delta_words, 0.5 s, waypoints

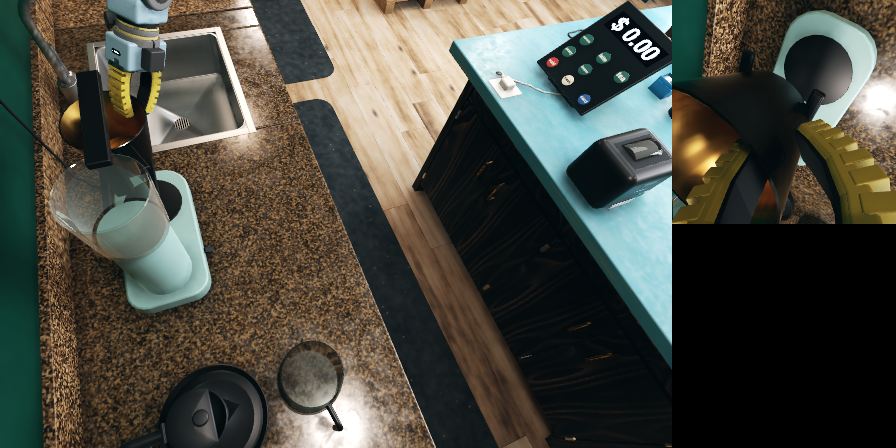R -317 568 515, -24 88 -41, 46 48 75, 21. Base. Camera 857, 10 88 46, 99 -11 0

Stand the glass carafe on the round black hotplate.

R right 19 up 50 away 21 close 1
